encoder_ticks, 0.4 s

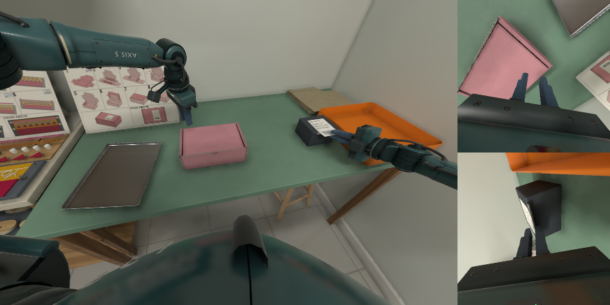R joints 61 70 -82 85 -1 16 -8, 605 -351 85, 81 51 -29, -28 -9 -95, 8. L joints 115 29 -123 78 -70 72 -4, 569 201 142, 11 3 -99, 70 71 10, 25. Torso joints 332. Base. Head 5 46. Camera 110 7 461, 69 6 -72, 9 -100 0
2746,2845,1115,3013,2035,2234,1955,8,3353,2382,649,2938,1253,2870,2003,25,332,0,0,2048,2107,2569

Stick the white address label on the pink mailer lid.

2746,2846,1115,3014,2034,2234,1956,0,3353,2382,649,2938,1253,2870,2003,25,331,0,0,2048,2107,2569
